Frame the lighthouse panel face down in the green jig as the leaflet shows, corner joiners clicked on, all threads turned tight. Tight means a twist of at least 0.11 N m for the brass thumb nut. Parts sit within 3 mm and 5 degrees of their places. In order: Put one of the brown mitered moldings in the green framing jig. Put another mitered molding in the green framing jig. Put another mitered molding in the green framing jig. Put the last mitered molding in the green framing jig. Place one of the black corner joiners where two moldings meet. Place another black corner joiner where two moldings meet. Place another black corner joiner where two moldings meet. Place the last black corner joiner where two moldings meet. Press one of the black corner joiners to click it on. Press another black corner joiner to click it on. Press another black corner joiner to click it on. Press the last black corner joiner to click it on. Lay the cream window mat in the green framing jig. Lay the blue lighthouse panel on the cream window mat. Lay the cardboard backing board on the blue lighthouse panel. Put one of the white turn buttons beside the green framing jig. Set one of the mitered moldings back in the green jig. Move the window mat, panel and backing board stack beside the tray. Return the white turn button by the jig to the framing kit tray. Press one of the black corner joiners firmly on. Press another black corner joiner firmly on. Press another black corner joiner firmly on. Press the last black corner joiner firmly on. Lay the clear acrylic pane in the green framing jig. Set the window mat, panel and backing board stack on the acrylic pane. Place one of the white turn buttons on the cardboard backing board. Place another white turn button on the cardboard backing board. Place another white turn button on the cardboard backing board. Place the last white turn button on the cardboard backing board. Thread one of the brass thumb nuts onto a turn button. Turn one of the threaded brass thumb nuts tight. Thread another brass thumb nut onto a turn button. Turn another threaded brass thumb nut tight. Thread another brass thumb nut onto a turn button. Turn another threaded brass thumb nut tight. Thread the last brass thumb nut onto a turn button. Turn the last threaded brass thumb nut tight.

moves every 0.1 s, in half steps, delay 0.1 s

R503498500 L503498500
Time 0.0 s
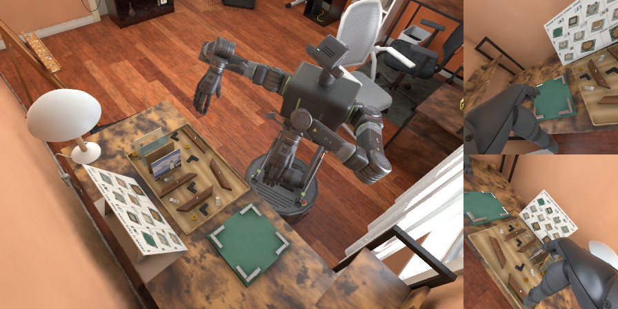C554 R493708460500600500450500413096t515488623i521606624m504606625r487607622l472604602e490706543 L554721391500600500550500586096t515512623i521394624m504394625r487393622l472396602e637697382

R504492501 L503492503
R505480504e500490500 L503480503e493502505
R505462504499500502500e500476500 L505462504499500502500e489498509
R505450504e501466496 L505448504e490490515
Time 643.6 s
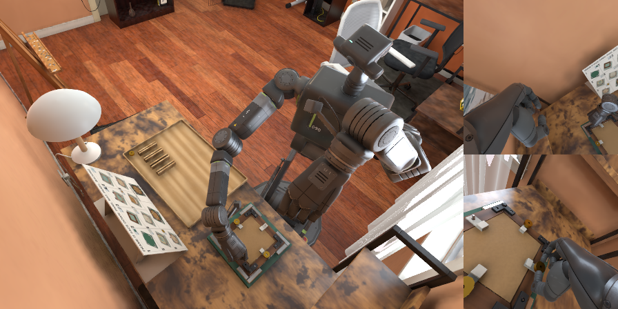C554 R523776330500600500562500421011t518529607i518564608m507545564r490542557l478542552e510722424 L541634312500600500575500566006t517468606i518438608m506457574r490459566l478461559e615636347

R502502504500592500500
R502502504500592500500m500500499r500501499l500500499e504532535
R502502504500596500500
R502502504500598500500
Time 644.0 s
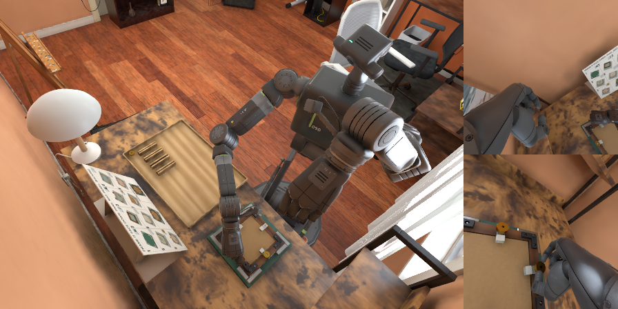C554 R523776330500600501503501400011t517529607i518564608m507545563r490542556l478542551e510728431 L541634312500600500575500566006t517468606i518438608m506457574r490459566l478461559e615636347

R502502504500606500500
R502502504500612500500
R502502504500614500500
R503504503500616500500
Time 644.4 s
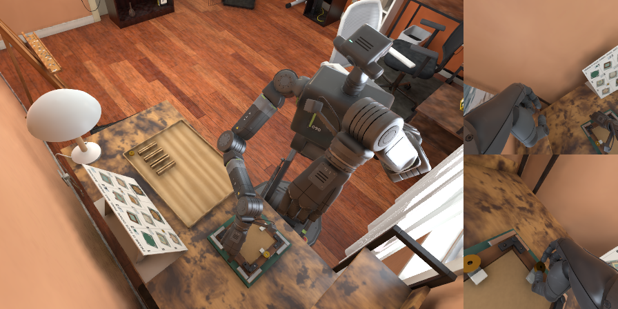C554 R523776331501600500434501425011t517529607i518564608m507545563r490543556l478542551e521736426 L541634312500600500575500566006t517468606i518438608m506457574r490459566l478461559e615636347

R505504504502616501500e583504426
R505504504502608501500t501508497i502492497
R505504504502572501500t500503499i500497499
R503504503502532501500t500499500i500501500
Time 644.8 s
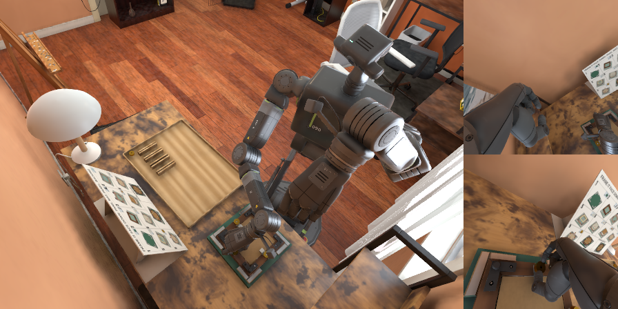C554 R523776331501600499402500479011t517529607i518564608m507545563r490542556l478542551e532736416 L541634312500600500575500566006t517468606i518438608m506457574r490459566l478461559e615636348

Rt500498500
R502502504t500497500i500502500
Rt500497500i500502500
Rt500497500i499503500
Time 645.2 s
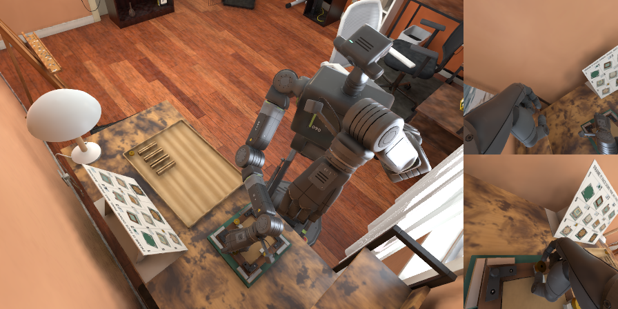C554 R523776331500600500401500486014t517527606i518566608m507545563r490542556l478542551e536735413 L541634312500600500575500566006t517468606i518438608m506457574r490459566l478461559e615636347

Ri499503500
R500496500500492500500m500500501r500500501
R500496500500456500500m500499505r500497503l500499501
R497498500499416502500t500501500m500498507r500498506l501498505e436508558
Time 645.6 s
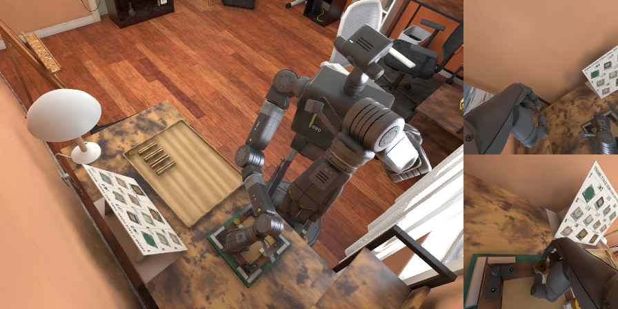C554 R523776331500600500402500481018t517524606i517569608m507545563r490542556l478542551e536735413 L541634312500600500575500566006t517468606i518438608m506457574r490459566l478461559e615636347

R497498503499392502500m500498507r500499504l501499504
R499498502500388500500m500500506r500500506l501499506
R500498500500388500500r500501504
R501496498498386499500m500501503l501499503
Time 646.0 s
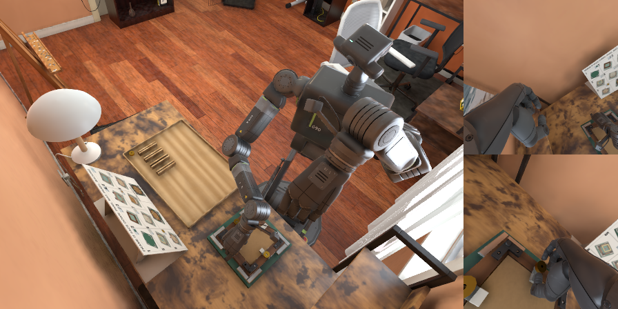C554 R523777331499600501446501416016t517525606i517570608m507543573r490540564l479540558e519735428 L541634312500600500575500566006t517468606i518438608m506457574r490459566l478461559e616636347

R501494498498390499500r500500502l500500501
R501494498498396499500l500500501
R501496498498404499500e464454493
R500496497497408497500
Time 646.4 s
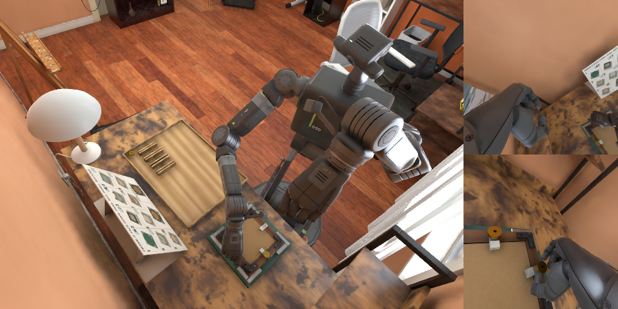C554 R523777330499600502515502401016t517525606i517570608m507544574r490540566l479539559e509727431 L540634312500600500575500566006t517468606i518438608m506457574r490459566l478461559e616636347

R500496497498410499500t500503500i500496500
R501496498498406499500t501505500i501495500
R504496498498408499500i501495500
R506494500498434499500t500498500i501495500
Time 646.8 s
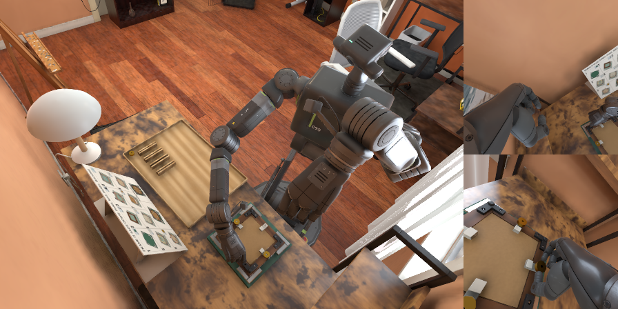C554 R523777330500600501565501424012t518528607i517566608m507544574r490540566l479539559e510722424 L540634312500600500575500566006t517468606i518438608m506457574r490459566l478461559e615636347

R506494500498470499500t499500499i500497499
Rt500505497i501495497m500500497r500500497l500500498
Rt500511495i501492495l501500497
Rt501510496m500500497r500500497
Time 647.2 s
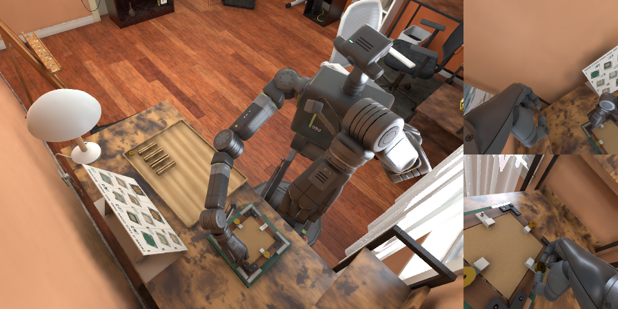C554 R523776330501600500580500440010t518528606i518563607m507544573r490540564l478539558e513719417 L541634312500600500575500566006t517468606i518438608m506457574r490459566l478461559e616636347

Rt501511496i502489496m500500497r500500497l501501498
R502498501499502502500m500500497r500500497l501500498
R500498500500530503500i502489495m500500497r500500497l500500498
R499500502502566501500t501511495m500500497r500500497l500500498
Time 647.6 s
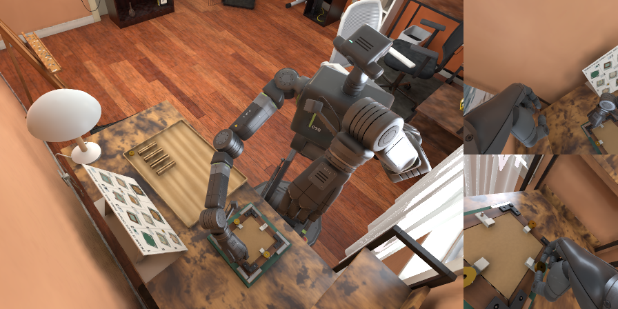C554 R523776330500600500576500434010t518529607i518563608m507544568r490540560l479540555e512720419 L541634312500600500575500566006t517468606i518438608m506457574r490459566l478461559e616636347

R500500503500590500500
R499500504498594499500m500500497r500501497l500501498
R500500503498592499500
R502500504498592499500m500500497l500501498
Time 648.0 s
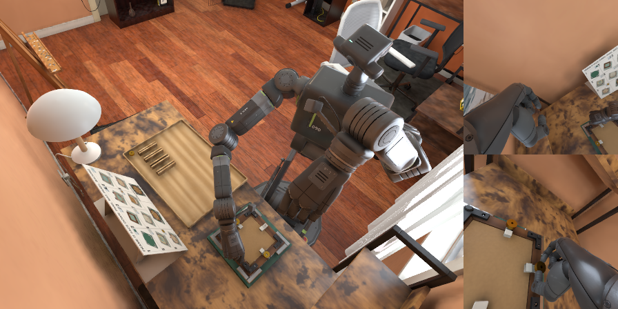C554 R523776330500600500523500403010t518529607i518564608m507544565r490541557l479541552e508725430 L541634312500600500575500566006t517468606i518438608m506457574r490459566l478461559e615636347

R502498504500594500500
R503500503500598500500m500501499r500501499l500501499
R503500503500606500500
R503500503500612500500
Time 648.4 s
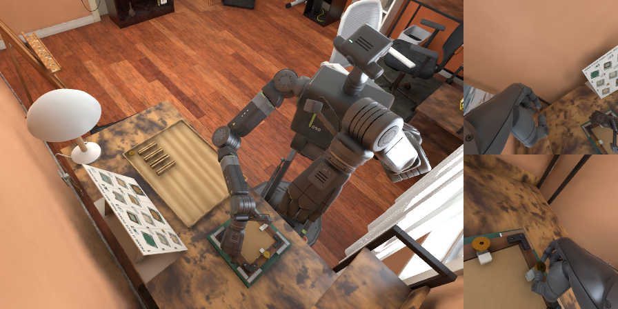C554 R523776331500600500457500410010t518529607i518564608m507545563r490542556l478542551e514732430 L541634312500600500575500566006t517468606i518438608m506457574r490459566l478461559e615636347

R503500503501616498500r499501500
R503500503503616500500e582510428
R503500503503614500500
R505500504502586501500t501505498i501495498
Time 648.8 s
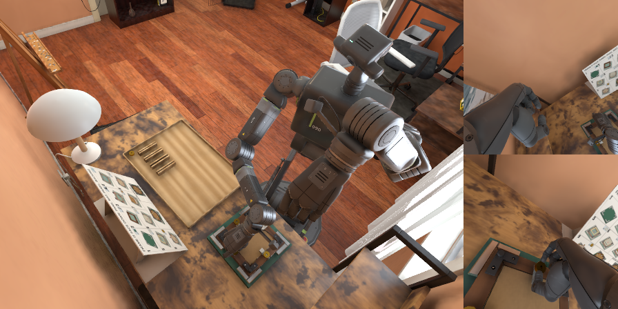C554 R523776331501600499406500466010t518529607i518564608m507545563r490543556l478542551e530735417 L541634312500600500575500566006t517468606i518438608m506457574r490459566l478461559e615636347

R505500504502546501500t500499500i500500501r501500500
R503498503i500501500
R503498503503502500500t500498500i500502500
Rt500497500i500502499
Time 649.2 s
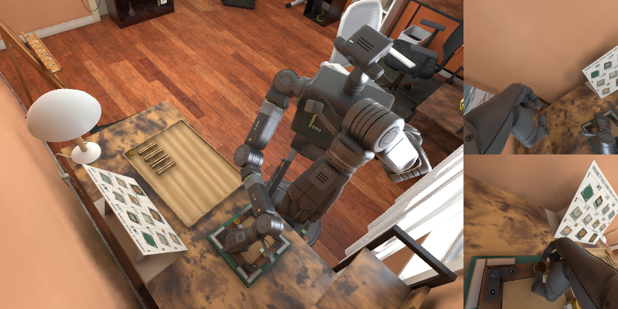C554 R523776331500600500401500486012t518528607i518565608m507545563r491542556l478542551e534734413 L541634312500600500575500566006t517468606i518438608m506457574r490459566l478461559e615636347

Rt499496500i499503500
Ri499503500
Rt500499500m500500501r500499501l500500501
R500498500500472500500m500499505r499499502l500498504
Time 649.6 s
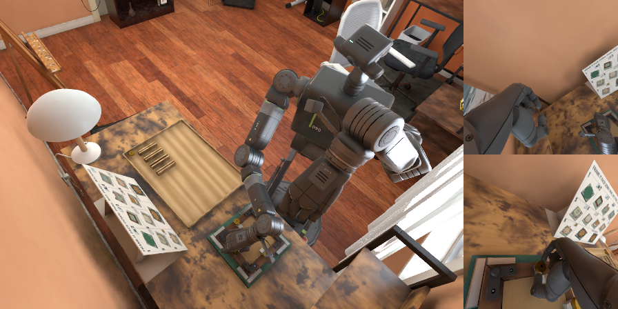C554 R523776331500600500401500486018t517524607i517569608m507545563r491542556l478542551e535734413 L541634312500600500575500566006t517468606i518438608m506457574r490459566l478461559e615636347

R499498502500430500500m500498507r499498506l500499503e445506548
R497498503500400500500m500499507l501498505
R497496503500388500500i500500499m500500506l500500503
R500496500499386502500r500500502l500500503e421482564
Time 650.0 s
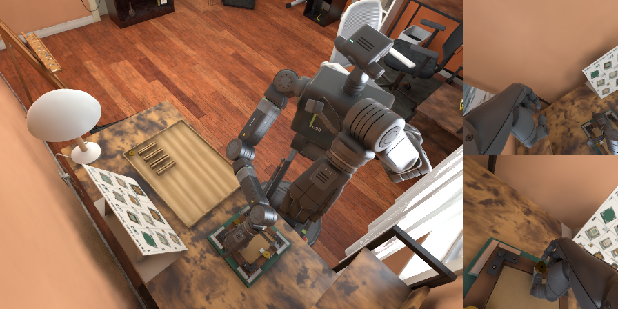C554 R523776331500600501425501433017t517524607i517569608m507543572r490540562l478540556e522735424 L541634312500600500575500566006t517468606i518438608m506457574r490459566l478461559e616636347

R501498498497386500500r500500502l500500502
R501496498498390499500r500500502
R501496498498398499500r500500502
R500494497498404499500r500500502l501500501
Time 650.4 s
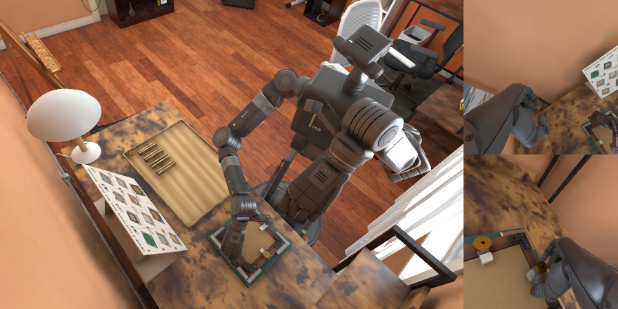C554 R523777330499600501483501401017t517524607i517569607m507544574r490540564l478540558e512730431 L541634312500600500575500566006t517468606i518438608m506457574r490459566l478461559e615636347

R500496497498410499500
R500494497498412499500t500501499l501499501e489462470
R501496498498410499500t500505499i500495500
R501496498498408499500t500505500
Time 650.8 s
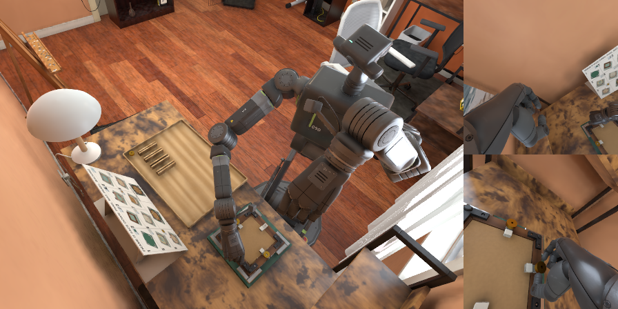C554 R523777330499600501544501410016t517525606i517569607m507544574r490540566l479539560e507723428 L540634312500600500575500566006t517468606i518438608m506457574r490459566l478461559e615636347

R506496500498416499500i500495500
R506496500500448500500t500497500i501495500
Rt500500499i501498499
Rt500506497i501495497m500500498r500501498l500500498
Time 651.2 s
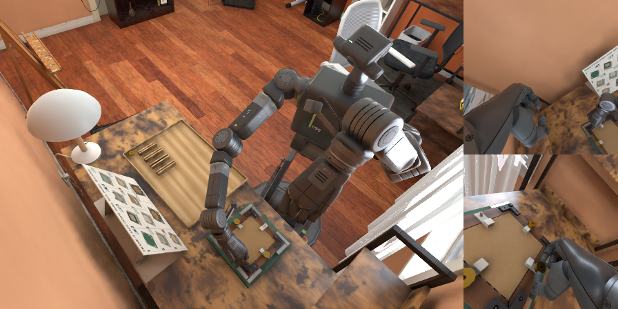C554 R523776330500600500580500439012t518526607i518563608m507544574r490540566l479539560e512718418 L541634312500600500575500566006t517468606i518438608m506457574r490459566l478461559e615636347

Rt500511496i501492496m500500497r500500497
Ri501492496m500500497r500500497l501500497
Rt501511496i502489496m500500497r500500497
Rm500500497r500500497l501501497
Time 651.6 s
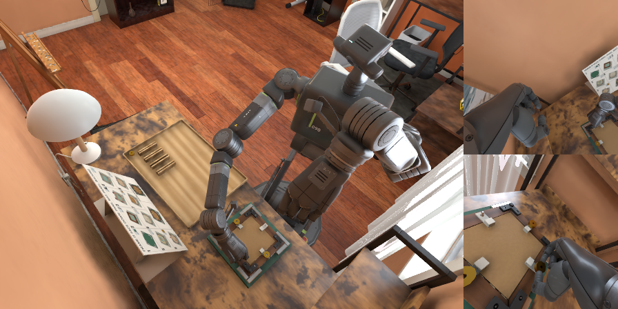C554 R523776330500600500580500440010t517528606i518563607m507544571r490540563l479539557e512718417 L541634312500600500575500566006t517468606i518438608m506457574r490459566l478461559e615636347

R503496500t501511495i502489495m500500497r500500497
Rm500500497r500500497l500500498
Rm500500497r500501497l500500498
hold
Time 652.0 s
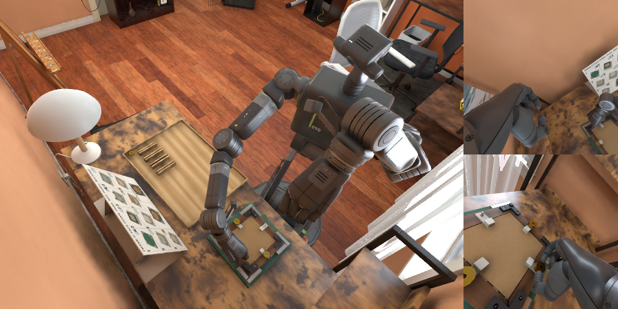C554 R523776330500600501580501439010t518528607i518563608m507544567r490540560l479539554e512718417 L541634312500600500575500566006t517468606i518438608m506457574r490459566l478461559e615636347

Rm500500497r500501498l500501498
hold
R502498501498526499500
R502498501500564500500m500501499r500501499l500501499
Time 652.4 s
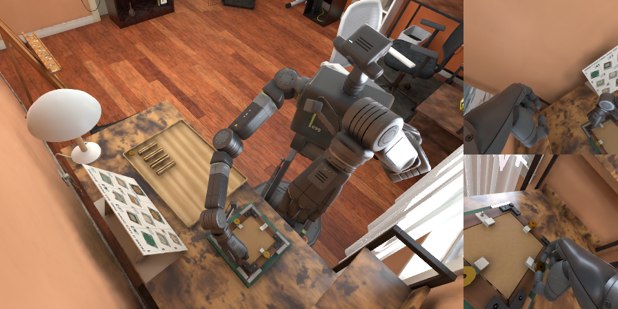C554 R523776330500600501579501439010t518528607i518563608m507544563r490541557l479540552e512718417 L540634312500600500575500566006t517468606i518438608m506457574r490459566l478461559e615636347

R502498504500588500500
R502496504498590499500
R502498504498590499500r499501499l500501500e492524543
R503498503498590499500
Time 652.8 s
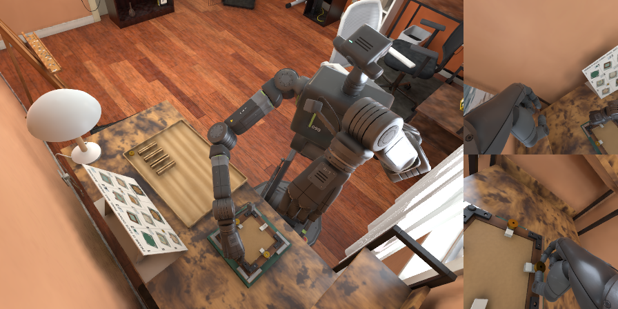C554 R523776330500600501526500403010t517529607i518563608m507545563r490542556l478542551e507723430 L540634312500600500575500566006t517468606i518438608m506457574r490459566l478461559e615636347

R503498503500594500500
R503498503500598500500
R503498503500604500500
R503498503502610501500
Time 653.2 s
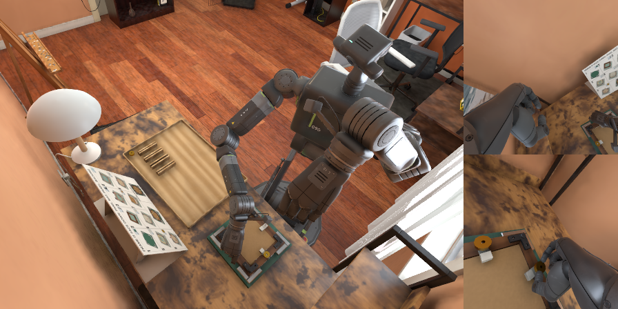C554 R523776330501600500460500408010t517529607i518563608m507545563r490543556l478542551e512730430 L540634312500600500575500566006t517468606i518438608m506457574r490459566l478461559e615636347

R503498503502614501500
R503498503502616501500e580514429
R503498503502616501500
R503498503502594501500t501506497i501494497
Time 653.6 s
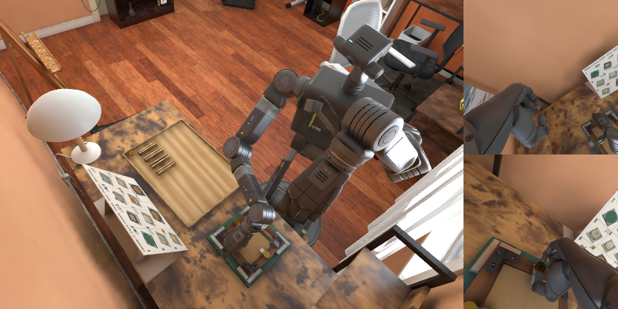C554 R523776331500600499407500463010t517529607i518563608m507545563r490543556l478542551e527734418 L541634312500600500575500566006t517468606i518438608m506457574r490459566l478461559e615636347

R505498504503554500500t500501500i500499500
R503498503503518500500t500499500i500501500
Rt500498500i500501500
Rt500497501i500502500
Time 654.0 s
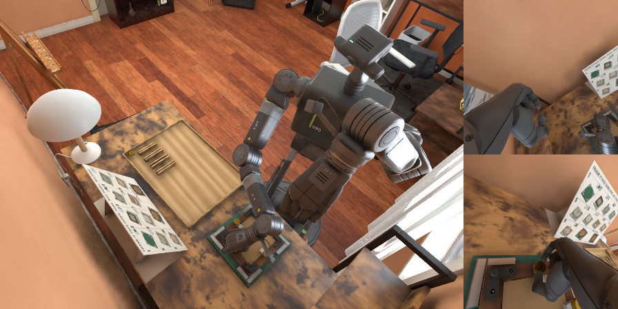C554 R523776331500600500401500486011t517528607i517565608m507545563r490543556l478542551e533733413 L541634312500600500575500566006t517468606i518438608m506457574r490459566l478461559e615636347

Rt500496501i500502500
Rt500497500i500504500
Ri500502499
Rt500500499i499502499m500499505r500500503l501498503
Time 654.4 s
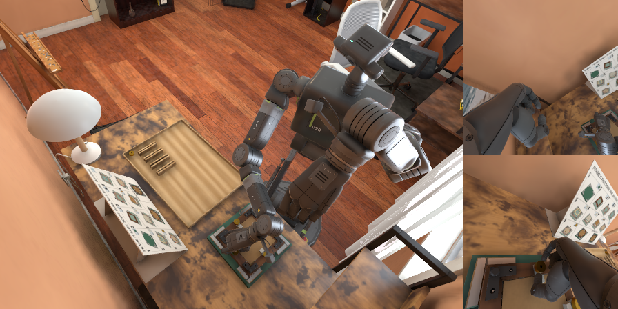C554 R523776331500600500401500486017t517524608i517568608m507545563r490543556l478542551e533733413 L541634312500600500575500566006t517468606i518438608m506457574r490459566l478461559e616636347

Rm500499506r500499504l500499503
R502498501500480500500m499500507r500498507l500499504
R500498500500440500500m499500506r500499504l500499502e450506542
R497498500499406502500m500500505r500501503l500500502
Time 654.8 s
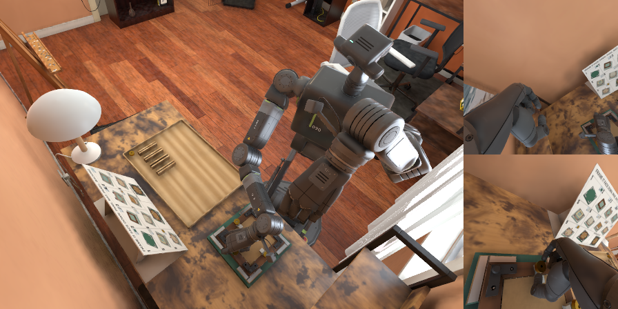C554 R524776331500600500403500476017t517524607i517569607m506544570r490541562l478541555e532733413 L541634312500600500575500566006t517468606i518438608m506457574r490459566l478461559e616636347

R496496502499390502500r500500502l501498503
R499496502500386500500r500500502e421482566
R502496501500386500500m500500501l501499503
R500496500498390499500r500500501
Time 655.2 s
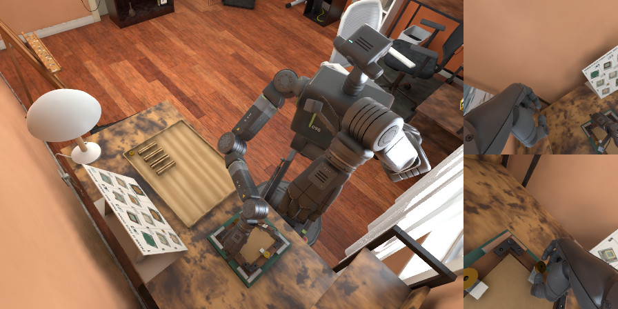C554 R523776330499600501453501412017t517524607i517569607m506544574r490541565l479538559e514731428 L540634312500600500575500566006t517468606i518438608m506457574r490459566l478461559e615636348

R501496498498396499500r500499501
R498496499498402499500
R501496498498408499500e475456489
R501496498498412499500
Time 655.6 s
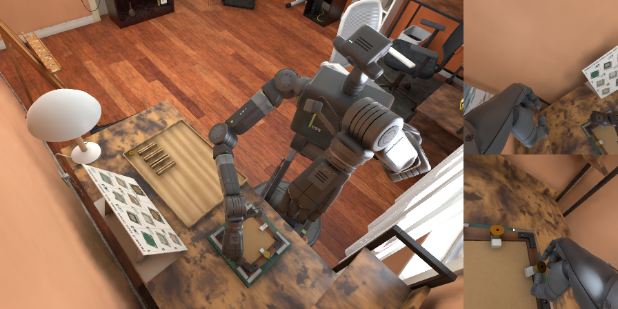C554 R523777330499600501520501402017t517524607i517569607m506544574r490540566l479539560e507723430 L540634312500600500575500566006t517468606i518438608m506457574r490459566l478461559e615636348

R500494497498412499500t501505499i501495500
R501496498498410499500
R503496497498412499500t501504500i501495500
R506496500498440499500i500495500
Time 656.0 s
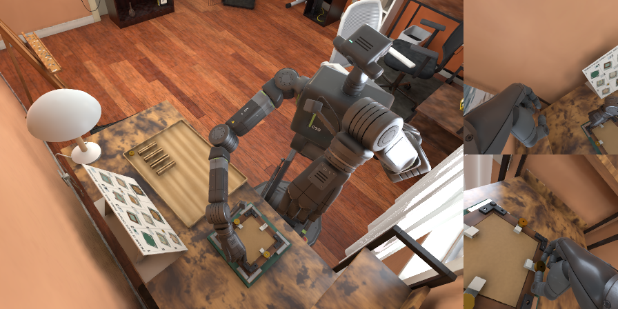C554 R523776330500600500572500431011t518528606i518565608m506544574r490540566l479539560e510718420 L540634312500600500575500566006t517468606i518438608m506457574r490459566l478461559e615636347

Rt499499499i500498499
Rt499505497i501496497m500500497r500500498l500501498
Rt500509496i502493496r500500497l501500497
Rt500506498i501495498m500500497r500500497l501501497
